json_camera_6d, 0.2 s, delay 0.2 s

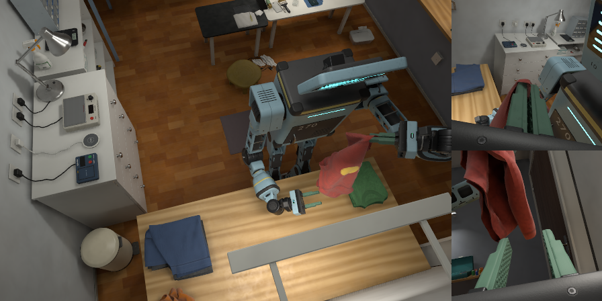R 421 218 1394, 86 -28 -43, 7 89 -45, 40. L 482 -41 995, -90 -7 43, 27 -87 42, 2. Base. Camera 2414, -1 -44 -90
{"right": {"position": [0.421, 0.218, 1.394], "rotation": [-0.511, -0.353, -0.784, 0.071, 0.892, -0.447], "gripper": 0.040}, "left": {"position": [0.482, -0.041, 0.995], "rotation": [-0.340, -0.492, -0.802, 0.266, -0.868, 0.419], "gripper": 0.002}, "base": [0.000, 0.000, 0.000]}

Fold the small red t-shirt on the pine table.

{"right": {"position": [0.453, 0.207, 1.376], "rotation": [-0.511, -0.353, -0.784, 0.070, 0.892, -0.447], "gripper": 0.040}, "left": {"position": [0.482, -0.041, 0.995], "rotation": [-0.339, -0.492, -0.802, 0.268, -0.867, 0.419], "gripper": 0.000}, "base": [0.000, 0.000, 0.000]}
